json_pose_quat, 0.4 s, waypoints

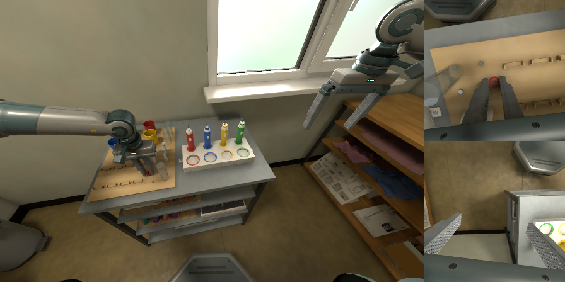R 497 -387 1039, 0 0 -100, 0 100 0, 128. L 479 266 805, 0 0 -100, -18 98 0, 21. Base. Camera 136 -2 1323, 71 -1 -70, -2 -100 0
{"right": {"position": [0.497, -0.387, 1.039], "rotation": [0.001, -0.001, -1.000, 0.000], "gripper": 0.128}, "left": {"position": [0.479, 0.266, 0.805], "rotation": [0.001, -0.089, 0.996, 0.002], "gripper": 0.021}, "base": [0.000, 0.000, 0.000]}

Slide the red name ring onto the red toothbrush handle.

{"right": {"rotation": [0.001, -0.001, -1.000, 0.001]}, "left": {"position": [0.491, 0.249, 0.852], "gripper": 0.011}, "base": [-0.001, 0.000, 0.000]}
